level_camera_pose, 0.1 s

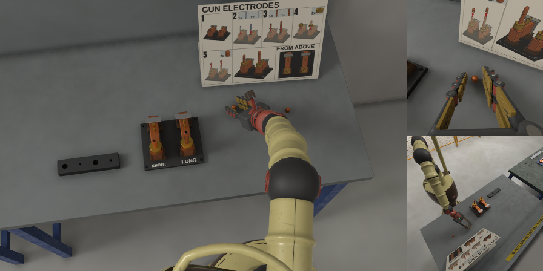R 106 1397 698, -36 72 60, 85 0 52, 36. Camera 1428, 0 92 39, 100 0 0
R526849425464572560585500552036

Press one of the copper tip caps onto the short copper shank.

R526850425463571560585500552036
